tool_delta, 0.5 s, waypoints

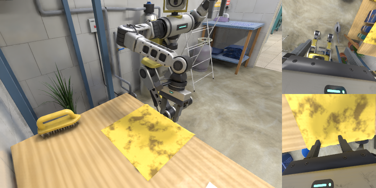R 103 406 466, -16 98 -15, -66 0 75, 59. L 378 86 859, 0 100 0, -75 0 -66, 110. Camera 459, -2 54 84, 100 3 0

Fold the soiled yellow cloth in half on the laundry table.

R495402482500483500479 L500500500
